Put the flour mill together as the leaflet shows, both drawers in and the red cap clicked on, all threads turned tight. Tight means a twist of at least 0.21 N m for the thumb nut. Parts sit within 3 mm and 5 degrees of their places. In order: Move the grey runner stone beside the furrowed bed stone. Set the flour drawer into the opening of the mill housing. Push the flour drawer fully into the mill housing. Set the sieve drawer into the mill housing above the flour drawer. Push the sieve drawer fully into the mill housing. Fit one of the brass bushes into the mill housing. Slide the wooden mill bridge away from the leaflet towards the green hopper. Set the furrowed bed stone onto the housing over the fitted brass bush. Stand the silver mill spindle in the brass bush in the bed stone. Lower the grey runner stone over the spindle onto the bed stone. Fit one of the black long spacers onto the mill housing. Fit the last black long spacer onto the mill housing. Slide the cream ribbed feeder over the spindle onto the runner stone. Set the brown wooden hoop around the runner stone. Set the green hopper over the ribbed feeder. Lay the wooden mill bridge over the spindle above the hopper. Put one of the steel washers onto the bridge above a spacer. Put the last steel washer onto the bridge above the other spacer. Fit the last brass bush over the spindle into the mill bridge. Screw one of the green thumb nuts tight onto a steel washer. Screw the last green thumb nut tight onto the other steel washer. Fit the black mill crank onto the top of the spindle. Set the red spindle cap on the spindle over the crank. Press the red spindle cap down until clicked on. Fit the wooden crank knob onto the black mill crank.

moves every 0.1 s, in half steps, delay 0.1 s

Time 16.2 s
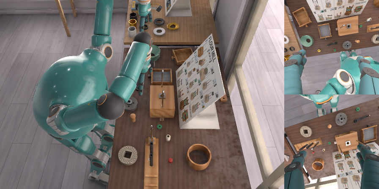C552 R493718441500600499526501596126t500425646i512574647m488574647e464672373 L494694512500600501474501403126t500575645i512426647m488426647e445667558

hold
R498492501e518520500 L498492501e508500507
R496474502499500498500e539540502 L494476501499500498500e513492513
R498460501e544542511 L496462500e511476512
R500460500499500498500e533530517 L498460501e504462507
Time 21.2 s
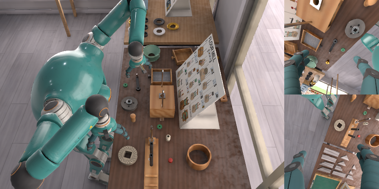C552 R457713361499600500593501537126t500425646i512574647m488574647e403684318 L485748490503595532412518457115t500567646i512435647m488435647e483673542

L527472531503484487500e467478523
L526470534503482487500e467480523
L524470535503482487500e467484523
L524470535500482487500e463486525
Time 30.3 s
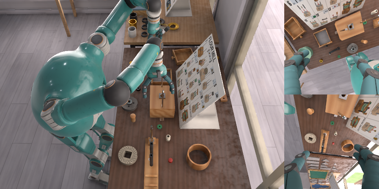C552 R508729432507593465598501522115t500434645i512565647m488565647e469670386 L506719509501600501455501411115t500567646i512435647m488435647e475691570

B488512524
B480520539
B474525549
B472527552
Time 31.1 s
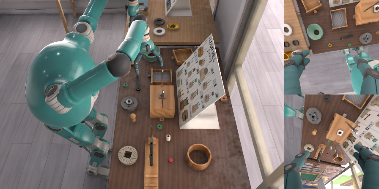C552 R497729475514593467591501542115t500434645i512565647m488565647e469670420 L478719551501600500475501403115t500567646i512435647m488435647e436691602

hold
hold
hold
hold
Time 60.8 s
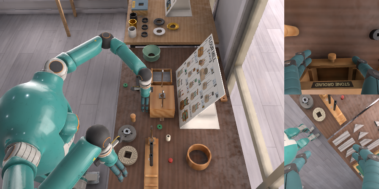C552 R460719338500600500578500438107t500437645i512562647m488562646e410672282 L492794469500600501513499599106t500562645i512439647m488439647e440720520

L476428528t500511501
L480432557t500507500
L485448586500498500500
L498460602500496500500
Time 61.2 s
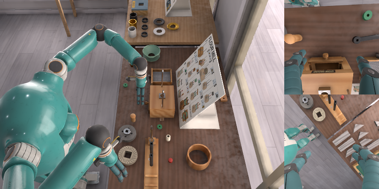C552 R460719338500600500578500438107t500437645i512562647m488562646e411673282 L487780478501600501513499599126t500575646i512426647m488426647e433711526

L510464605501496502500
L523468603501496502500
L535476601500494500500
L550486598
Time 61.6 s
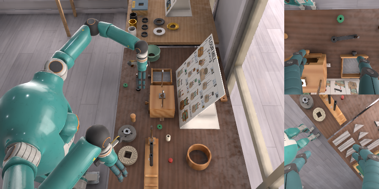C552 R460719338500600500578500438107t500437645i512562647m488562646e411673282 L490773501500600501510499600126t500575646i512426647m488426647e423706532

L560496593502496499500
L568518582502496499500
L569542566502496499500
L556562544504496498500e549534468
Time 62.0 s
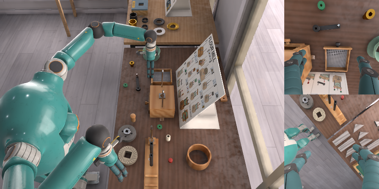C552 R460719338500600500578499438107t500437645i512562647m488562646e411673282 L503774520499600500506500600126t500575646i512426647m488426647e427709529

L539568525e536530473
L522556512
L509542504
L503522501
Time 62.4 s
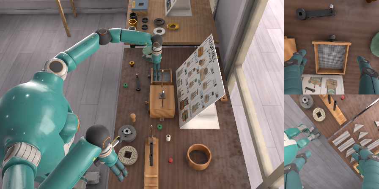C552 R460719338500600500578500438107t500437645i512562647m488562646e411672282 L510787525500600501505499600126t500575646i512426647m488426647e436716524

hold
hold
L496518497498498501500
L492534497497498504500
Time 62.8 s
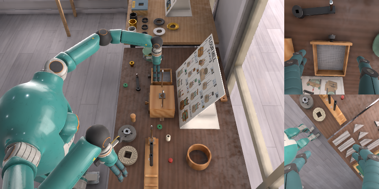C552 R460719338500600500578500438107t500437645i512562647m488562646e411672282 L510789525500600501505499600126t500575646i512426647m488426647e436718523

L495542498
L498540501
L498534501
L500524500
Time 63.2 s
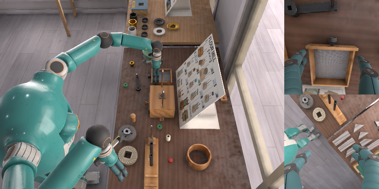C552 R460719338500600500578500438107t500437645i512562647m488562646e411672282 L509798525498600500504500600126t500575646i512426647m488426647e437722522

L500512500
hold
hold
L500500500t500496500i500504500m500504500
Lt500488500i500512500m500512500
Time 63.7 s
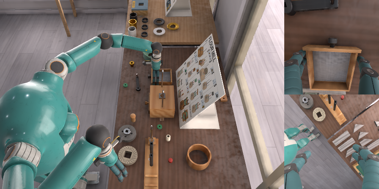C552 R460719338500600500578500438107t500437645i512562647m488562646e411672282 L509800525499600500504500600126t500575646i512426647m488426647e437723522

Lt500493502i500504501m500505501
Lt500500499i500500499m500500499
Lt500498501i500503501m500503501
Lt500484503i500514502m500514502
Lt500472503i500523503m500523503
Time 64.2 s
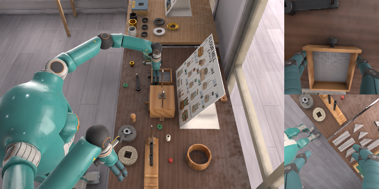C552 R460719338500600500578500438107t500437645i512562647m488562646e411672282 L509800525499600500504500600117t500568647i512434647m488434647e437723522

Lt500469503i500524503m500524503
Lt500469502i500525502m500525502
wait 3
Lt500472502i500524502m500524502
L500496500t500473502i500522502m500522502
L498482501t500474502
L496462500t500475503i500521503m500521503
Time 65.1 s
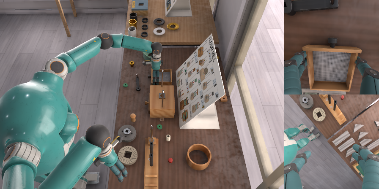C552 R460719338500600500578500438107t500437645i512562647m488562646e411672282 L509800525499600500504500600113t500565647i512436647m488436647e437723522

L480438501t500476503i500520503m500520503
L463422503t500477503i500519503m500519503
L440422501
L421430495t500478503
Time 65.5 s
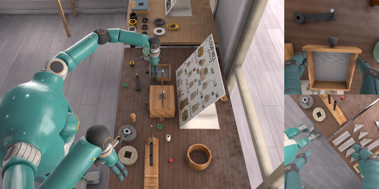C552 R460719338500600500578500438107t500437645i512562647m488562646e411672282 L505788525499600500504500600113t500565647i512435647m488435647e432716527

L410440487
L409448475
L408458459
L412464446
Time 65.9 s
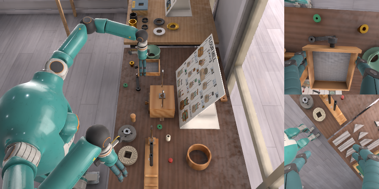C552 R460719338500600500578500438107t500437645i512562647m488562646e411672282 L489775524500600501504499600113t500565647i512435647m488435647e414704536

L421472432
L432478420
L448488405
L462498398
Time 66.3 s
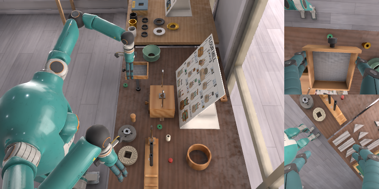C552 R460719338500600500578500438107t500437645i512562647m488562646e411672282 L470768509500600501504499600113t500565647i512435647m488435647e402697538

L480510394
L496520394499500503500e567528486
L510536401e584532475
L517550410498500501500e585540468
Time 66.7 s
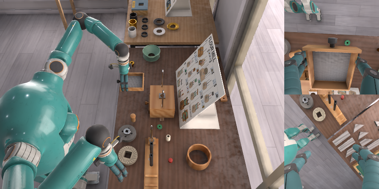C552 R460719338500600500578500438107t500437645i512562647m488562646e411672282 L465769486499600501504499600113t500565647i512435647m488435647e411700536

L519558432
L516562456
L511552477
L506536490
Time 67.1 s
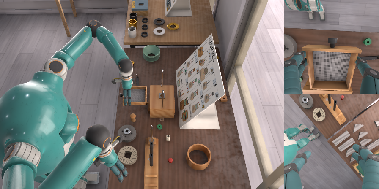C552 R460719338500600500578500438107t500437645i512562647m488562646e411672282 L469782471499600501504499600113t500565647i512435647m488435647e426709530

L503516496
hold
hold
hold
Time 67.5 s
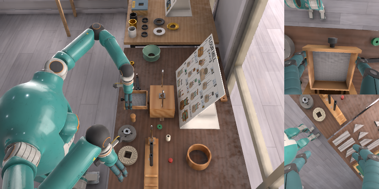C552 R460719338500600500578500438107t500437645i512562647m488562646e410672282 L469787470499600501504500600113t500565647i512435647m488435647e428712529

hold
L508502503501500497500
L515504503499500494500
L519504502500500496500
L519500502
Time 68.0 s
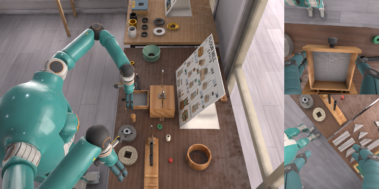C552 R460719338500600500578500438107t500437645i512562647m488562646e410672282 L471787470502600500504500600113t500565647i512435647m488435647e428712529

L518498500
L515498499
L515500499
L513500498
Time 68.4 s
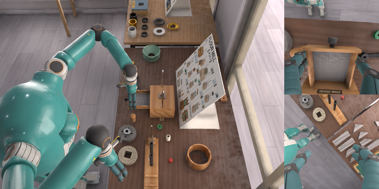C552 R460719338500600500578500438107t500437645i512562647m488562646e410672282 L475787470502600501504499600113t500565647i512435647m488435647e429713528

hold
L503498501
hold
hold
L515500499
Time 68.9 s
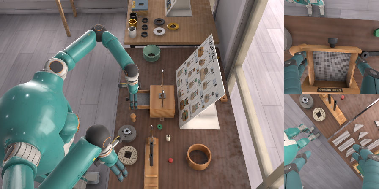C552 R460719338500600500578500438107t500437645i512562647m488562646e410672282 L477787470502600501504499600113t500565647i512435647m488435647e430714528

L535500498
L547500499
L548500498
L546500497
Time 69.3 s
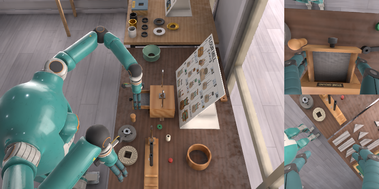C552 R460719338500600500578500438107t500437645i512562647m488562646e410672282 L483787470502600501504499600113t500565647i512435647m488435647e434715525

L539498498501500497500
L527498500
L515500499
hold
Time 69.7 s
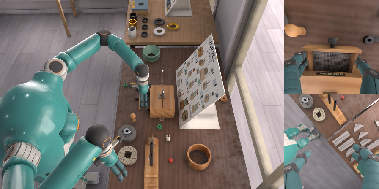C552 R460719338500600500578500438107t500437645i512562647m488562646e410672282 L491787469502600501504499600113t500565647i512435647m488435647e438717522

L503500501
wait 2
Lt500484502i500515502m500514502
Lt500495501i500505501m500505501
Lt500501500i500499500m500499500
Lt500502500i500498500m500498500
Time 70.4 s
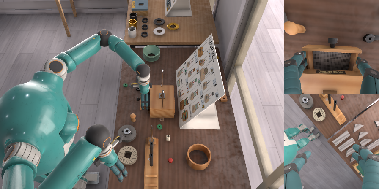C552 R460719338500600500578500438107t500437645i512562647m488562646e410672282 L492787469502600501504499600116t500567646i512434647m488435647e438717521

Lt500503500i500497500m500497500
Lt500503500i500496500m500496500
Lt500504500i500496500m500496500
hold
hold
Lm500499500
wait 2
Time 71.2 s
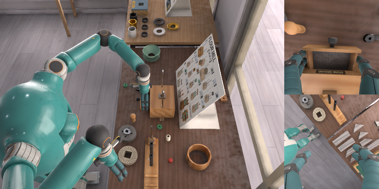C552 R460719338500600500578500438107t500437645i512562647m488562646e410672282 L492787469502600501504499600126t500573646i512428647m488428647e438717521

L497480499
L493462499498502501500t500497500i500504500m500504500
L476468501499506503500t500489500i500511500m500511500
L454486503501508502500t500493502i500505502m500505502
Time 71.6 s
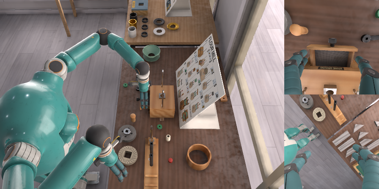C552 R460719338500600500578500438107t500437645i512562647m488562646e410672282 L491782469502600500505499600123t500571646i512431647m488430647e437715522

L445498501501510502500t500500499i500501499m500501499e476482519
L447502502501510502500t500500499i500503499m500503499
L465514502499506503500i500502499m500502499
L483526502499504503500t500497499i500503499m500503499
